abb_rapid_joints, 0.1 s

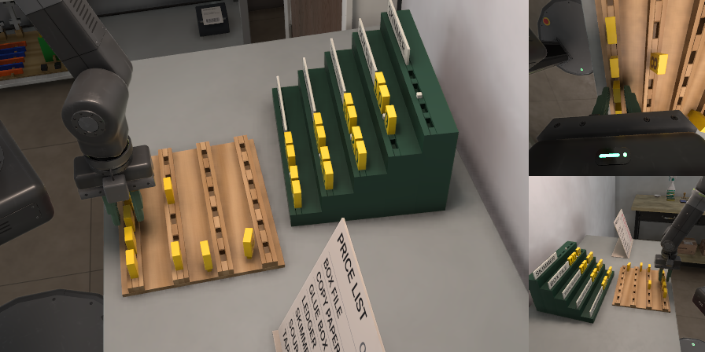R joints 40 38 121 1 21 -107, 254 -246 50, 0 1 -100, 92 -40 0, 26. Torso joints 527. Base. Camera 49 -1020 901, 36 60 -72, 82 -57 -6
MoveAbsJ [39.8,37.9,121.1,0.6,21.1,-106.8], vmax, fine, tool0;
g_MoveTo 25.8;
Set_torso [527.3];
Set_base [0.0,0.0,0.0];

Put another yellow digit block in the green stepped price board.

MoveAbsJ [39.8,38.0,121.2,0.6,21.0,-106.8], vmax, fine, tool0;
g_MoveTo 0.0;
